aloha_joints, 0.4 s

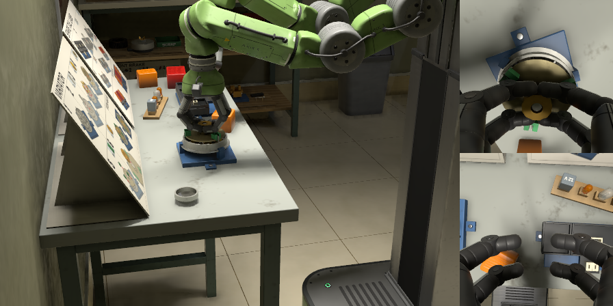R joints -11 -16 58 79 133 127 -129, 534 -117 127, 34 3 -94, 8 -100 0, 30, tips 18 -23 131, 18 23 131, -18 23 131, -18 -23 131. L joints -10 10 41 57 127 139 -64, 556 115 62, 0 0 -100, 94 -35 -1, 0, tips 18 8 129, 18 -7 130, -18 -8 129, -18 9 128. Torso joints 762. Base. Camera 748 1464 605, -17 -90 -40, -98 19 -1
[-0.175, 0.168, 0.718, 0.999, 2.213, 2.419, -1.112, 0.00, 0.018, 0.008, 0.129, 0.018, -0.007, 0.130, -0.018, -0.008, 0.129, -0.018, 0.009, 0.128, -0.196, -0.271, 1.005, 1.386, 2.317, 2.218, -2.254, 0.24, 0.018, -0.023, 0.131, 0.018, 0.023, 0.131, -0.018, 0.023, 0.131, -0.018, -0.023, 0.131, 0.762, 0.000, 0.000, 0.000]

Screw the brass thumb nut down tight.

[-0.175, 0.133, 0.810, 0.920, 2.251, 2.371, -1.665, 0.00, 0.018, -0.004, 0.120, 0.018, 0.015, 0.113, -0.018, 0.011, 0.116, -0.018, -0.010, 0.115, -0.195, -0.271, 1.004, 1.387, 2.317, 2.218, -2.254, 0.23, 0.018, -0.023, 0.131, 0.018, 0.023, 0.131, -0.018, 0.023, 0.131, -0.018, -0.023, 0.131, 0.762, 0.000, 0.000, 0.000]
